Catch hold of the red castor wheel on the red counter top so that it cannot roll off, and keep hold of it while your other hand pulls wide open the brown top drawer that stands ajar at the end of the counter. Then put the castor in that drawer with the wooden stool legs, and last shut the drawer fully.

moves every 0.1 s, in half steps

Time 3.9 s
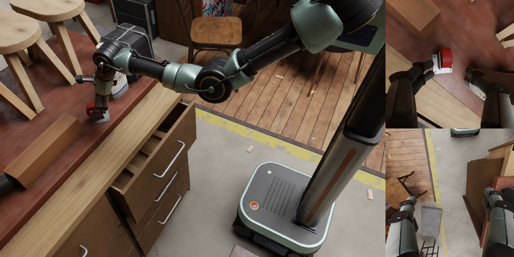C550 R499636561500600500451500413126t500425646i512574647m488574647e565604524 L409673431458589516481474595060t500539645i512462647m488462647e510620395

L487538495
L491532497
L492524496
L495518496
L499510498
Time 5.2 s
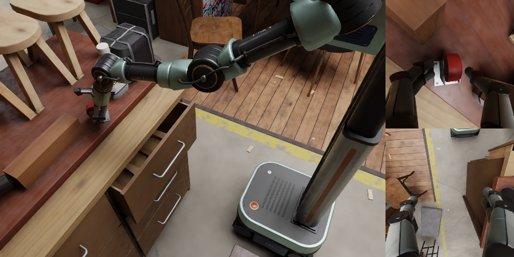C550 R499636561500600500451500413126t500427646i512571647m488571647e565604524 L405683430457589515481475595058t500538645i512463647m488463647e506614398

Rt500511500i500489500m500489500 Lt500495500i500505500m500505500
Rt500508499i500490499m500490499 Lt500495500i500505500m500505500
Rt500507500i500489500m500489500 Lt500495500i500505500m500505500
Rt500506500i500489500m500489500 Lt500495500i500505500m500505500
Rt500506500i500488500m500488500 Lt500495500i500506500m500506500
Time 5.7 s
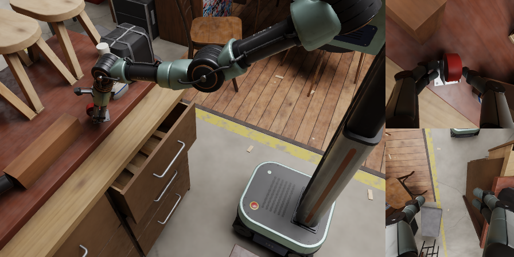C550 R499636561500600500451500413091t500443646i512551647m488551647e565604524 L405683430457589515481475595041t500530646i512471647m488471647e506614398

Rt500507500i500489500m500489500 Lt500495500i500506500m500506500
Rt500508500i500489500m500489500 Lt500495500i500506500m500506500
Rt500508500i500488500m500488500 Lt500495500i500506500m500506500
Rt500509500i500488500m500488500 Lt500495500i500506500m500506500
Rt500509500i500488500m500488500 Lt500494498i500505498m500505498
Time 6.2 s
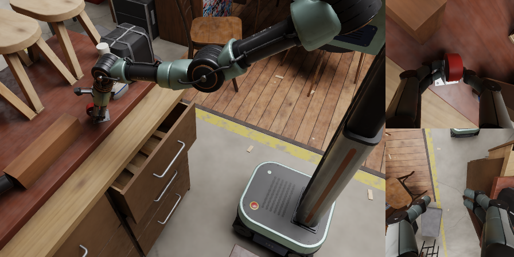C550 R499636561500600500452500413061t500455646i512533647m488533647e565604524 L405683430457589515481475595030t500525646i512478647m488477647e506614398

Rt500509500i500495500m500495500 Lt500481492i500514494m500515494
Rt500511500i500494500m500494500 Lt500469485i500523490m500524490
Rt500512500 Lt500467483i500526489m500526489
Rt500503499i500496499m500496499 Li500526489m500527489
Rt500513496i500489497m500489497
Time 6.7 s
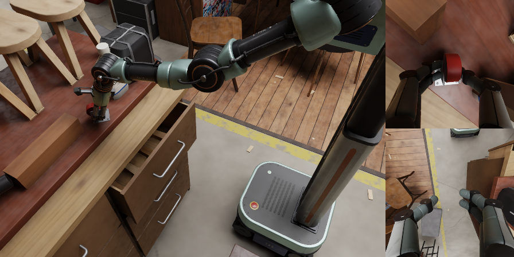C550 R499636561500600500451500413040t500468645i512525646m488525646e565604524 L405683430457589515481475595026t500521644i512479646m488478646e506614398

Rt500503499i500498499m500498499
R502498499500502500500t500511498i500494499m500494499 L504492499
R503498498500504500500t500499502i500505502m500505502 L507482500
R501500494499508498500i500505501m500505501 L510470500500504500500
R500502490499514498500i500505501m500505501 L514462500497510502500
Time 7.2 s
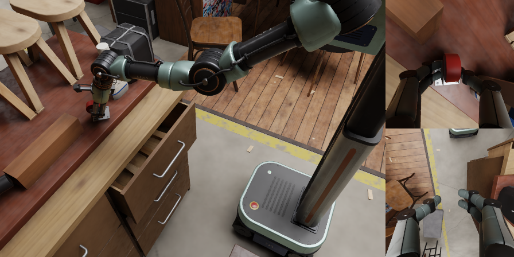C550 R498636560501600499448500415033t500474645i512525646m488525646e565604524 L406679430458589516483475595026t500521644i512478646m488478646e507616397

R500500486498518497500 L519466499494518506500
R499502484496522498500t500499500 L522472500493526507500
R499504484496524498500 L520482501492532506500
R499506484497524495500 L520488501491534508500
R499504484497524495500 L522494500490536510500
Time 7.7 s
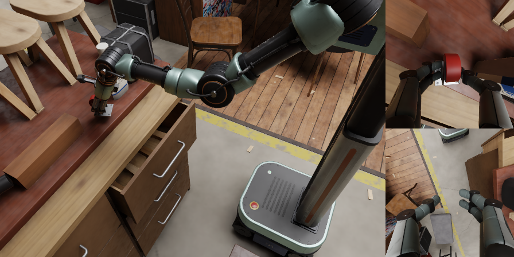C550 R497638556504600496432500426035t500473646i512526647m488526647e563602523 L411674430456588520507481598026t500521644i512478646m488478646e512623392

R499502484496524498500 L523494501490536510500
R499502484496524498500 L523492501490534510500
R500502483498524497500 L523492501490534510500
R500502483498524497500 L523492501491536511500
R500504483497526495500 L523492501491536511500
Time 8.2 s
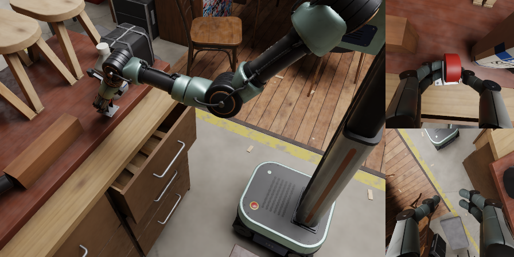C550 R496639551506599492416501446036t500473646i512526647m488526647e562601521 L416673431456586527544494590026t500521644i512478646m488478646e517627388

R500504486497524495500 L523494501490534510500
R499504484498524497500 L522492504491534511500
R500502483496524498500 L523492506491534511500
R500502483495524496500 L523492506491536511500
R502504484497524495500 L523492506491536511500
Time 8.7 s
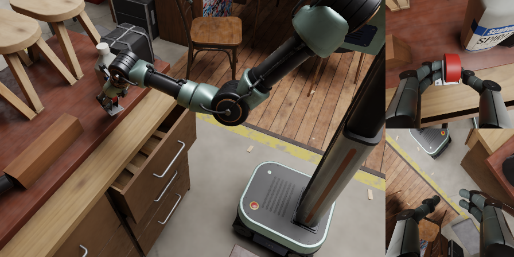C550 R495640547508599487406503466036t500473646i512526647m488526647e561600520 L422672432457584533570508571026t500521644i512478646m488478646e521631383

R502502484498524497500 L523494506491534511500
R500502483497524495500 L523494506489534512500t500470485i500527489m500528488
R500502483497524495500 L523492506490534514500
R500502486496524498500 L523492509492534513500
R502502484496526498500 L523492509492534513500
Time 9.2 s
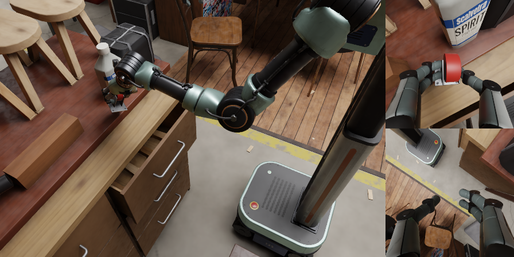C550 R494642543508598482401506488036t500473646i512526647m488526647e560600519 L427671434459582539587523544026t500521644i512478646m488478646e524633380

R502502484497526495500 L524494510492536513500
R502502484497524495500 L524494510492534513500
R500502486497524495500 L522494511492534513500
R499502484497524495500 L522492511490534514500
R499500484497524495500 L522492511492534513500
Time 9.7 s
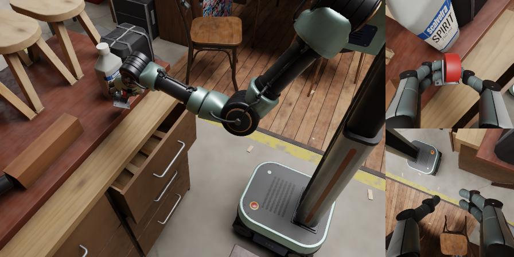C550 R493643538509597477401511511036t500473646i512526647m488526647e560600519 L433670438462581545592536512026t500521644i512478646m488478646e527634378

R500500486497524495500 L523492513493536514500
R500502486495524496500 L522492511493534514500
R500502483495524496500 L523494513491534516500
R502502484497524495500 L522494514493534514500
R500500486497524495500 L522492514493534514500
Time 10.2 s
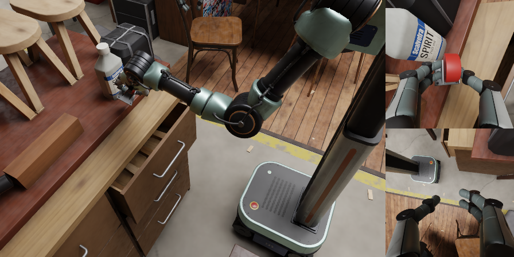C550 R492644534507596472407517533036t500473646i512526647m488526647e560600518 L438669441467579551585548480026t500521644i512478646m488478646e529635377

R500502486497522495500 L522492514493534514500
R500502486497524495500 L521492517494534516500
R500502486497524495500 L521494517494532516500
R500500486496524493500 L521494517493534514500
R500500486496524493500 L521492517493534514500
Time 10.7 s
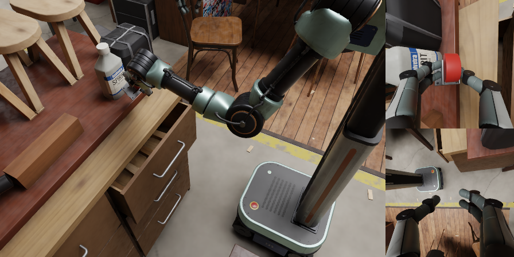C550 R490644530506594467418523552036t500473646i512526647m488526647e560600517 L443668446473579556566557452026t500521644i512478646m488478646e530636378

R498500487497524495500 L520492518494532516500
R499502484497524495500 L522494519495534518500
R500502486497524495500 L522492519495534518500
R498500487497522495500 L521492520494532516500
R497500485496524493500 L519492521494534516500
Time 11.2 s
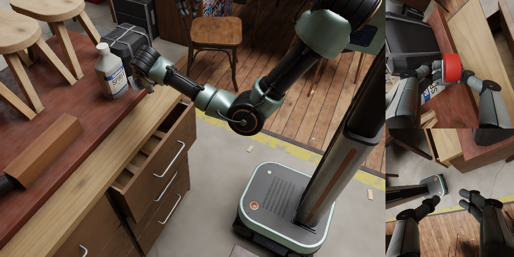C550 R489645526503593463432529568036t500473646i512526647m488526647e560602516 L449667451478578559538562432026t500521644i512478646m488478646e531637381

R497500485496524493500 L519492521497534517500
R498500487496524493500 L520494523497534517500
R499500488497518495500 L517494518496526512500
L509494506497512507500
R505498497498502501500
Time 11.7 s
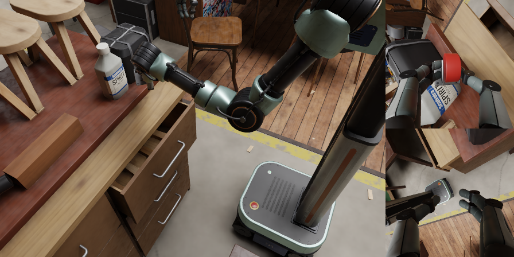C550 R487646524502592460445534576036t500473646i512526647m488526647e560602516 L452666455483577561516563424026t500521644i512478646m488478646e531637384

hold
hold
Lt500471486i500527488m500528487
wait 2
R507496500
hold
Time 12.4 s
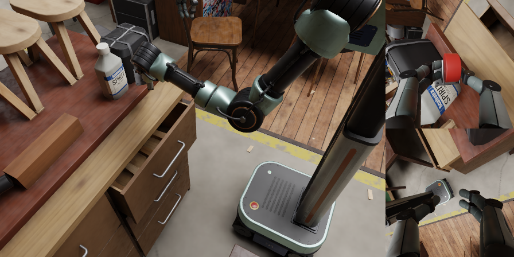C550 R488646524501591460445534576036t500473646i512526647m488526647e560603516 L452666455483577561516563424026t500521644i512479646m488478646e531637384

R507496500
hold
hold
R501500494501510497500 L510496510498514508500
R498500489498520494500 L516494520497530514500
R497500485496524493500 L521492524497534517500
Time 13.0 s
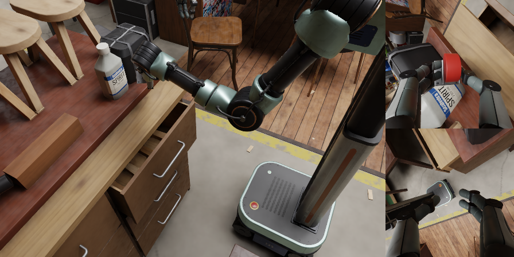C550 R487646523500591459451536580036t500473646i512526647m488526647e560603515 L453666457486577562505563423026t500521644i512479646m488478646e531637385

R497500485496524493500 L520492523497534517500
R497502485496524493500 L518492524497534517500
R495500486496524493500 L520492525498534518500
R497500488496524493500 L518494524498534518500
R498500487496524493500 L518492526497534517500
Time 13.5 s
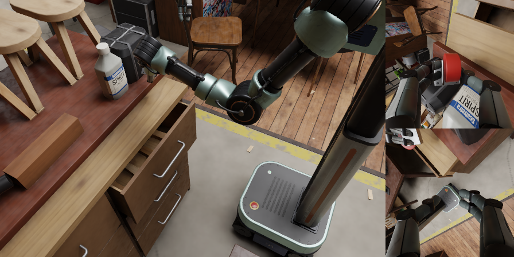C550 R485646519497590456471541586036t500473646i512526647m488526647e561605514 L457664463492577563473560424026t500521644i512479646m488478646e531637391

R497500485497522495500 L518492526497534517500
R495500486497522495500 L518492526497534517500
R495500486496524493500 L518492526497534517500
R497500488496524493500 L518492526497534517500
R498502487496524493500 L518494526498532516500
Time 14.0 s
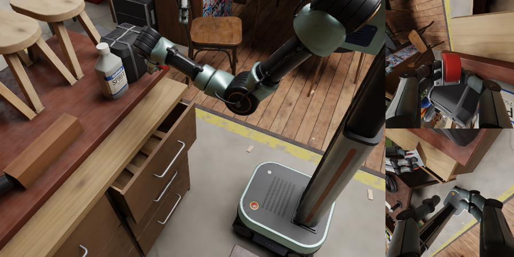C550 R483647516493588454493546589036t500473646i512526647m488526647e561607512 L462663470500578562442551437026t500521644i512479646m488478646e530636398

R497502485496524493500 L519492528500534517500
R495500486496524493500 L519492528500534517500
R495498486496524493500 L518492526498534516500
R495500486496524493500 L518492526498534516500
R497502488496522493500 L519494528498534516500
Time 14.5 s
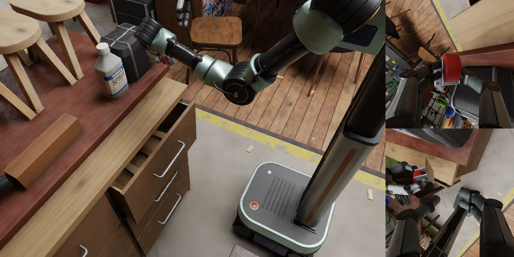C550 R481648512487587452518549585036t500473646i512526647m488526647e562609510 L467662479509580560416538462026t500521644i512479646m488478646e530634406

R497502488496522493500 L518494526498534516500
R497500488496522493500 L519492528497534514500
R498498489497520495500 L518494526496534515500
R498500489495518496500 L519492528497536514500
R500500493496514498500 L517494522498532511500
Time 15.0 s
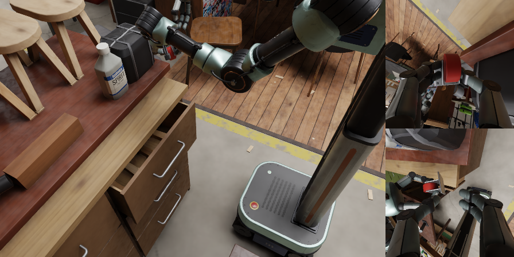C550 R479649509483586451537551578036t500473646i512526647m488526647e563611508 L471661486517583554404525491026t500521644i512479646m488478646e529630415

R501498494499508498500 L513494520498526511500
L512496514498518508500
L507496507499510506500
R503498498500500500500 L506496501
L504496499501502502500
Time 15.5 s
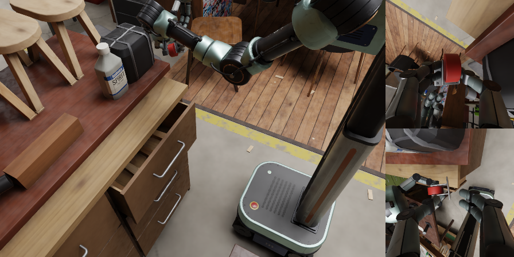C550 R479649508482586452540551576036t500473646i512526647m488526647e563612507 L473661490519585550402519505026t500521644i512479646m488478646e529628419

hold
hold
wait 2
R502502496t500505500i500495500m500495500
R502508492499500503500
R499520484499498506500t500505500i500495500m500495500
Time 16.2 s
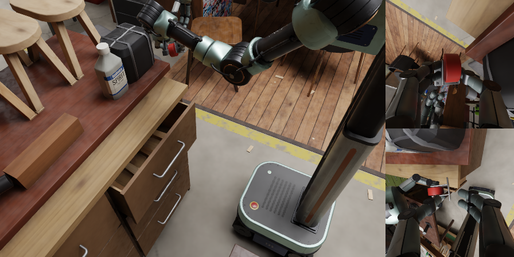C550 R479650508481585451540552576029t500476646i512522647m488522647e563612507 L473661490519584550402518506026t500521644i512479646m488478646e529628419

R495530479499496506500t500505500i500495500m500495500
R496534476499494506500t500505500i500495500m500495500
R493534476500494507500t500505500i500495500m500495500
R495524482499496506500t500505500i500495500m500495500
R499512488t500505500i500495500m500495500 Lt500471488i500528488m500529487
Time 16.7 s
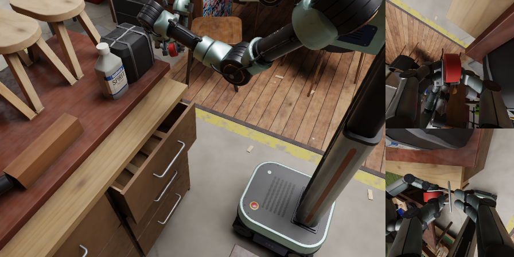C550 R476658502479584450534555577015t500484645i512516647m488516647e564614504 L473661490519584550402518506026t500521644i512479646m488478646e529628419

R504504495499500503500t500505500i500495500m500495500
R503500498t500505500i500495500m500495500
Rt500505500i500495500m500495500
Rt500505500i500495500m500495500 Lt500470486i500527488m500528487
Rt500505500i500499500m500495500
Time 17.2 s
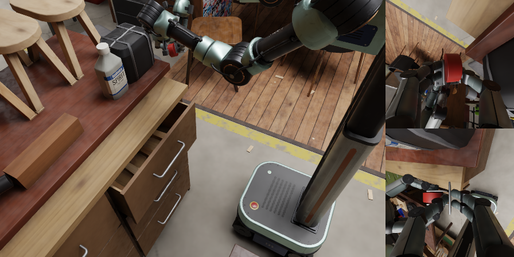C550 R476659502478583449533555577002t500491646i512510647m488509647e564615504 L473661490519584550402518506026t500522645i512479646m488479646e529628419

Rt500506497i500495498m500495498
Rt500518489i500485492m500485492
Rt500528480i500476486m500477486
Rt500530478i500474485m500475485
Rt500530480
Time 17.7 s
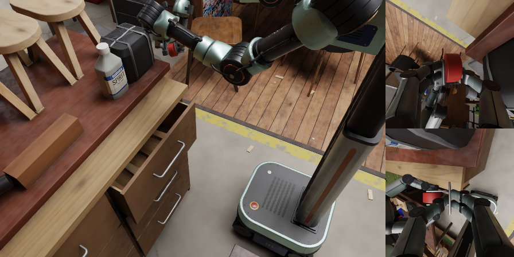C550 R476659501478583449533555577000t500493644i512508646m488507646e564615504 L473661490519584550402518506026t500522645i512479646m488479646e529628419

Ri500475486 Lt500476490i500520492m500521491
Lt500492498i500507498m500508498
L501496497t500501500i500499500m500499500
L497490492t500502500i500498500m500498500
L495484486t500503500i500497500m500497500
L490476475500498500500t500504500i500497500m500497500
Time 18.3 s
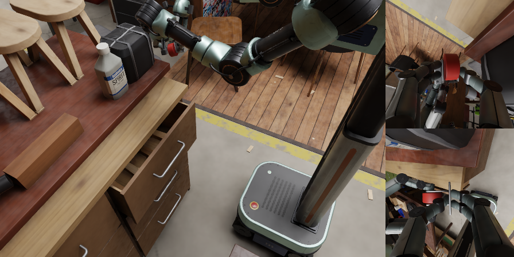C550 R476659502478584449533555577000t500493644i512508646m488507646e564615504 L472659488519584550402518506033t500526645i512476647m488476647e528628419

L488470465500496500500t500512500i500488500m500489500
L490472456501490497500t500510500
L496482455501482497500i500492500
L504498456501474497500
L511512459502468496500
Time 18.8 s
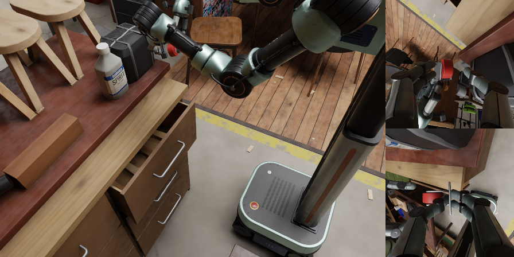C550 R476659501478584449533555577000t500493644i512508646m488507646e564615504 L470655477512584553403520490054t500536645i512465647m488465647e529631410

L515520461502464496500m500499500
L517524462502462496500
L517528464502462496500
L515530465501464494500
L515530465501464494500
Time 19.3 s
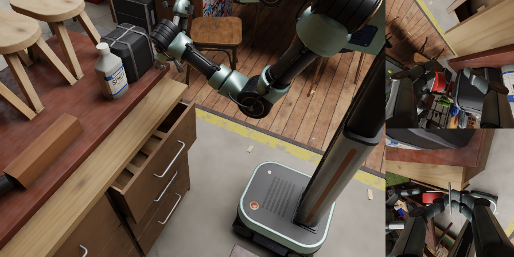C550 R476659501478584449533555577000t500493644i512508646m488507646e564614504 L474663467496583556413525458054t500536645i512465647m488465647e540640399

L515530465504462495500
L515528468504462495500
L516530467504462495500
L515530468505464497500
L513530469505464497500
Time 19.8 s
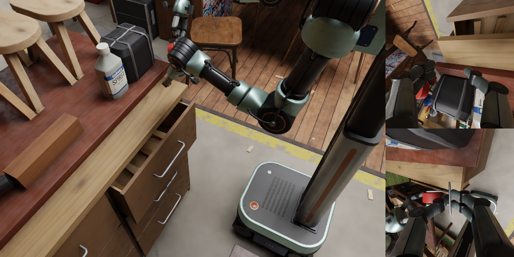C550 R476659501478584449533555577000t500493644i512508646m488507646e564614504 L476671458480581555434531431054t500536645i512465647m488465647e553646388

L513530469504464495500
L514532467504464495500
L514530467505464497500
L514532467505462497500
L514532467505462497500
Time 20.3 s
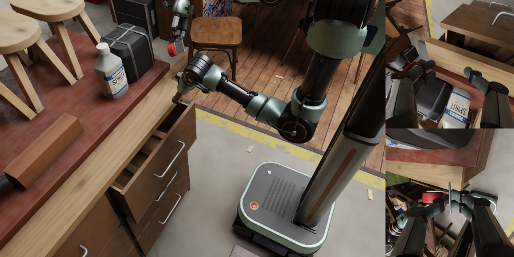C550 R476659501478584450533555577000t500493644i512508646m488507646e564614504 L479680449466580549463536415054t500536645i512465647m488465647e566647381

L514532467505464497500
L514532464506462498500
L514532464506462498500
L515532465506464498500
L514532467506464498500
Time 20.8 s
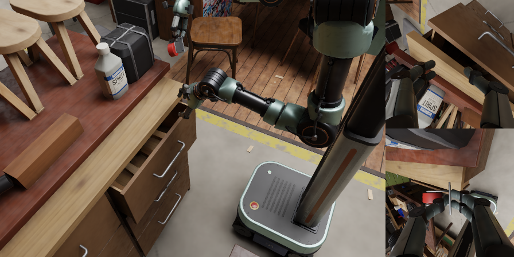C550 R476659501478584450533555577000t500493644i512508646m488507646e564614504 L482689439453579540494542410054t500536645i512465647m488465647e578646377

L514534467505462497500
L515536465505462497500
L516536467506462498500
L516536467506462498500
L514536471506464498500
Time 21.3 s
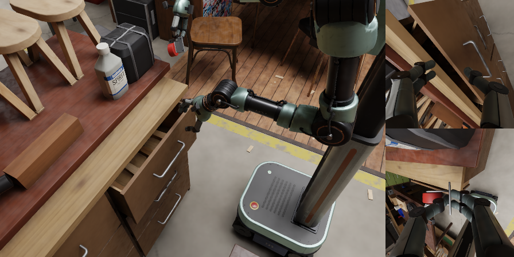C550 R476659501478584450533555577000t500493644i512508646m488507646e564614504 L485698431444578527524547415054t500536645i512465647m488465647e587645377

L516540470506464498500
L514542474507462500500
L513542479509462499500
L512542482508464497500
L510544483508464497500
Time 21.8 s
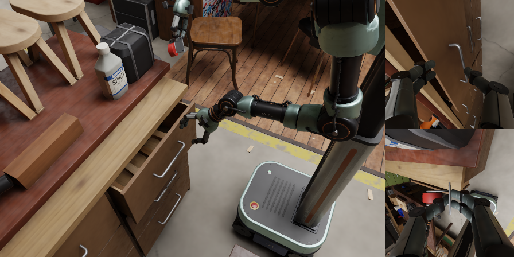C550 R476659501478584450533555577000t500493644i512508646m488507646e564614504 L488712423439578511554552434054t500536645i512465647m488465647e591644380

L505544487509464499500
L500542490508464502500
L497538492507466500500
L498532494507472500500
L498522497506480501500
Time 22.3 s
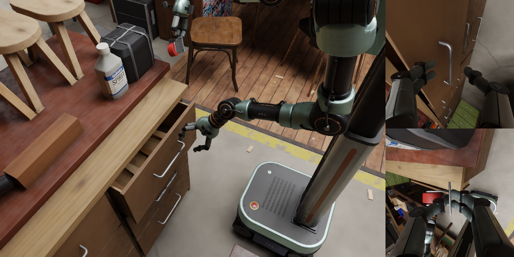C550 R476659502478584450533555577000t500493644i512508646m488507646e564614504 L487722421437578498571556456054t500536645i512465647m488465647e588645385

Rt500529481i500475487m500474485 L501514497503488501500
hold
L502500499500498500500
hold
hold
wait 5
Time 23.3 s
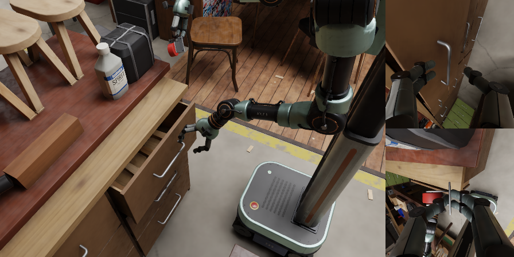C550 R476659501478584450533555577000t500493644i512508646m488507646e564614504 L487724421437578496572556459054t500536645i512465647m488465647e587645387

L497504499t500495500i500505500m500505500
L493508497
L486516497t500495500i500505500m500505500
L479524497t500495500i500505500m500505500
L474530498t500495500i500505500m500505500
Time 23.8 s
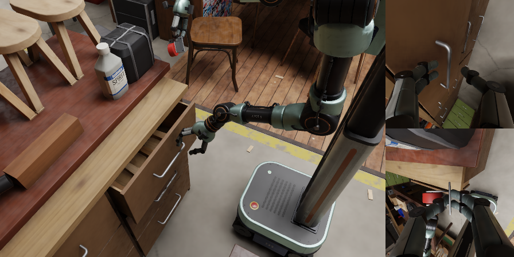C550 R476659501478584450533555577000t500493644i512508646m488507646e564614504 L483728420437578496572556459041t500529645i512471647m488471647e582646387

L473532496t500495500i500505500m500505500
L475532495t500495500i500505500m500505500
L477528499t500495500i500505500m500505500
L484518498t500495500i500505500m500505500
L492508498t500495500i500505500m500505500
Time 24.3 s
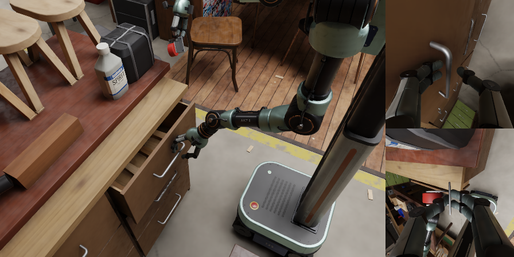C550 R476659501478584450533555577000t500493644i512508646m488507646e564614504 L477736419437578496572556459025t500522645i512480646m488478647e572647388

L497502499t500495500i500505500m500505500
Lt500495500i500504500m500505500
Lt500495500i500505500m500505500
Lt500495500i500505500m500506500
Lt500495500i500505500m500506500
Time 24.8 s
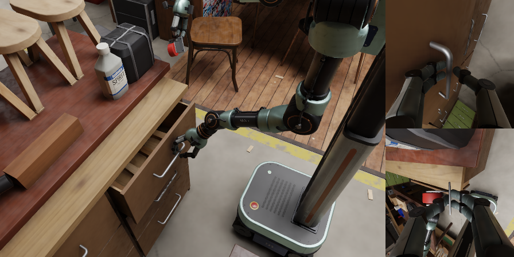C550 R476659501478584450533555577000t500493644i512508646m488507646e564614504 L476736420437578496572556459010t500514645i512487647m488486647e571647388

Lt500495500i500505500m500506500
Lt500495500i500505500m500501499
Lt500495500i500505500m500500499
Lt500495500i500505500
L505498497t500494497i500505498m500508498
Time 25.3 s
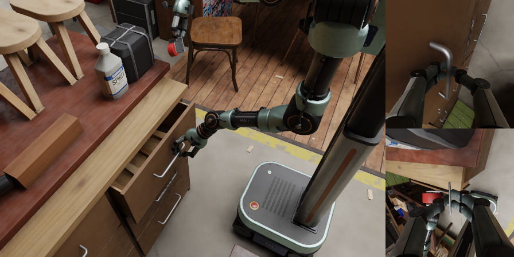C550 R476659501478584450533555577000t500493644i512508646m488507646e564614504 L477736420437578496572556459001t500508646i512493647m488486647e571647388

L513498494t500484491i500512493m500518493
L525498488t500476484i500520488m500525488
L541496479t500472480i500522486m500528485
L559496470i500520489
L573494462m500527486
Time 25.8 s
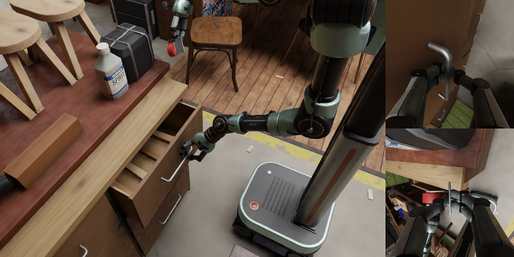C550 R476659501478584450533555577000t500493644i512508646m488507646e564615504 L486737414438578496572556459000t500503642i512498644m488491646e578647385

L583490456t500475483
L591490453i500519489
L596490449m500525486
L598490448501498502500
L598490448
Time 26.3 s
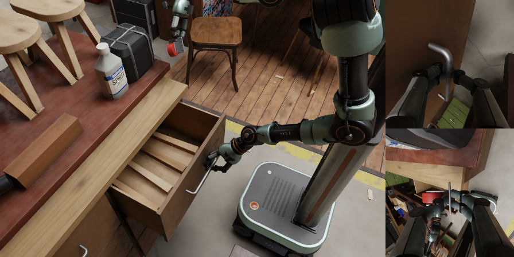C550 R476659501478584449533555577000t500493644i512508646m488507646e564614504 L510737401438578496573556460000t500503643i512499643m488492646e598641374

L594490450
L596490449
L599490447
L596490449
L590490454
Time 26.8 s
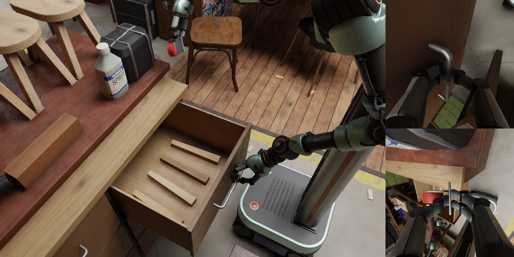C550 R476659501478584450533555577000t500493644i512508646m488507646e564614504 L534737388438578496572556460000t500504643i512499643m488492646e613631366

L575490461
L562490470
L544490480
L530492487
L519492492
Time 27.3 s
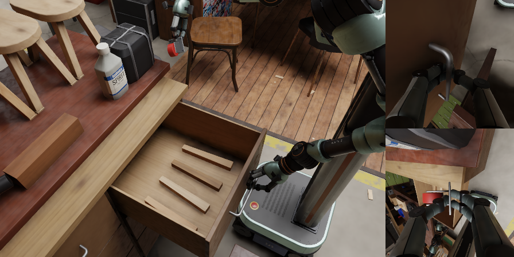C550 R476659501478584450533555577000t500493644i512508646m488507646e564614504 L545737381437578496572556460000t500504643i512499643m488492646e620625362

hold
L507490500t500475484
hold
Lt500476485i500517491
Lt500488494i500508496m500512495
L507490500t500500499i500499500m500499500
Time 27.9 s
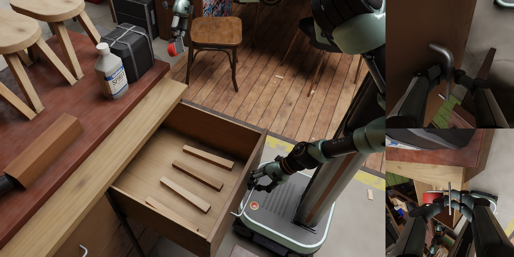C550 R476659501478584450533555577000t500493644i512508646m488507646e564614504 L546737381437578496572556460000t500505644i512499644m488492646e620625362

L507490500t500501500i500498500m500498500
L507490500t500501499i500497499m500498499
L510488500t500501499i500497499m500497499
L512486499t500507499i500489500m500492499
L518476498500498500500t500518499i500478501m500481500
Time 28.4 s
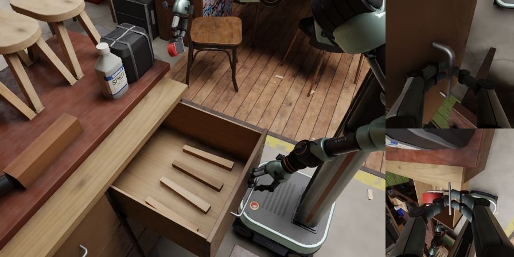C550 R476659501478584450533555577000t500493644i512508646m488507646e564614504 L547735381437578496572556460011t500515645i512489645m488485646e622623362

L524464496500496500500t500529499i500469501m500476501
L522448490499490498500t500524500
L517430482501484497500t500511501i500487501
Rt500528482i500475486m500474484 L503416476502476499500i500497501
L488408475503470498500
